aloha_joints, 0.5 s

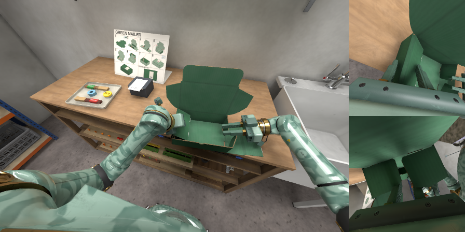R joints 47 33 -38 79 143 -93 130, 504 -109 867, -15 93 -33, -99 -13 8, 27. L joints 24 12 -31 129 48 -120 98, 476 100 865, 60 -18 -78, 21 -91 37, 48. Torso joints 266. Base. Head 17 50. Camera 167 23 1297, 62 19 -76, 29 -96 0
[0.426, 0.213, -0.541, 2.259, 0.834, -2.101, 1.712, 0.43, 0.817, 0.584, -0.667, 1.371, 2.497, -1.621, 2.272, 0.24, 0.266, 0.000, 0.000, 0.000, 0.295, 0.872]

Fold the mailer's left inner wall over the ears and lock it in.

[0.501, -0.001, -0.706, 1.972, 0.692, -2.647, 1.746, 0.47, 0.820, 0.574, -0.680, 1.344, 2.495, -1.632, 2.278, 0.25, 0.265, 0.000, 0.000, -0.001, 0.295, 0.872]
